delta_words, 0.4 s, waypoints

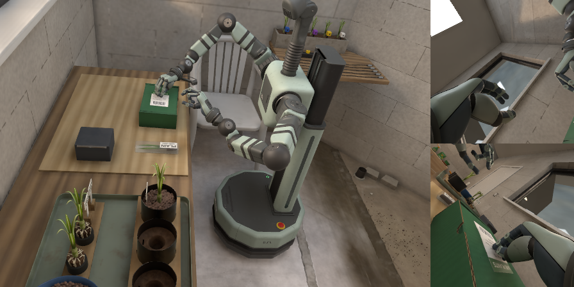R -136 811 1326, -36 75 -55, -40 -66 -64, 0, tips 11 40 102, 18 40 105, 3 42 106, -10 38 102. L -27 718 1170, -94 19 27, 11 95 -29, 22, tips 13 -22 105, 20 -56 105, 5 -57 105, -8 -34 56. Base. Camera 903, 8 62 78, 99 -13 0

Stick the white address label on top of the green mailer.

R right 6 down 7 near 56 tipright 1t502501499i499496498m501495498r500500500 L left 1 down 1 near 1 tipaway 0 close 1t501500500i500501500m500500500r500500500 B500500500
